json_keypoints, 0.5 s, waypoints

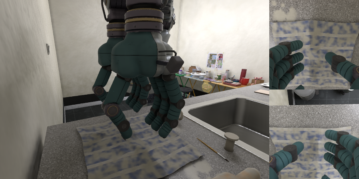R 810 159 89, -2 0 -100, -70 72 1, 57, tips 0 -44 231, 37 41 234, 0 41 234, -37 41 234. L 935 273 89, 0 0 -100, 69 -72 0, 60, tips 0 46 232, 37 -43 234, 0 -43 234, -37 -43 234. Camera 1263 364 288, -91 -31 -28, -32 95 0
{"right": {"points": [811.7, 159.2, 208.9, 836.7, 131.1, 88.6, 782.9, 186.3, 89.2], "thumb": [0.0, -43.9, 231.5], "index": [36.8, 41.4, 234.2], "middle": [0.0, 41.4, 234.2], "ring": [-36.8, 41.4, 234.2]}, "left": {"points": [935.4, 273.2, 208.8, 962.9, 244.3, 88.7, 907.1, 302.1, 88.9], "thumb": [0.0, 46.0, 231.8], "index": [36.8, -42.7, 234.2], "middle": [0.0, -42.7, 234.2], "ring": [-36.8, -42.7, 234.2]}}

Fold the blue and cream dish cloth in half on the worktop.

{"right": {"points": [821.5, 156.8, 177.3, 848.6, 128.3, 57.2, 793.1, 185.3, 57.5], "thumb": [0.0, -44.7, 231.7], "index": [36.9, 42.4, 234.3], "middle": [0.0, 42.4, 234.3], "ring": [-36.9, 42.4, 234.3]}, "left": {"points": [936.7, 259.0, 177.2, 965.0, 230.0, 57.3, 909.3, 287.6, 57.0], "thumb": [0.0, 45.0, 232.0], "index": [36.9, -43.0, 234.1], "middle": [0.0, -43.0, 234.1], "ring": [-36.9, -43.0, 234.1]}}
